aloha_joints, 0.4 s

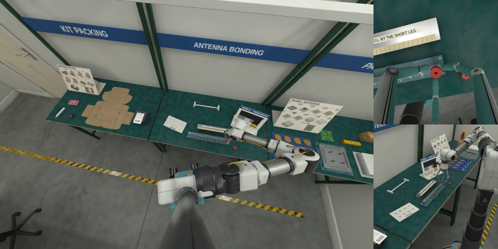R joints 38 92 -75 131 64 -62 -161, 325 -439 63, 0 0 -100, -89 -46 0, 33, tips 0 -23 200, 20 12 199, -20 11 200. Torso joints 456. Base. Camera 36 -21 1159, 41 -6 -91, -16 -99 -1
[0.665, 1.597, -1.306, 2.284, 1.121, -1.086, -2.815, 0.19, 0.000, -0.023, 0.200, 0.020, 0.012, 0.199, -0.020, 0.011, 0.200, 0.456, 0.000, 0.000, 0.000]

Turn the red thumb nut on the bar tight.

[0.664, 1.598, -1.306, 2.285, 1.122, -1.085, -2.815, 0.04, 0.000, 0.001, 0.193, -0.006, -0.004, 0.190, 0.009, -0.006, 0.190, 0.456, 0.000, 0.000, 0.000]
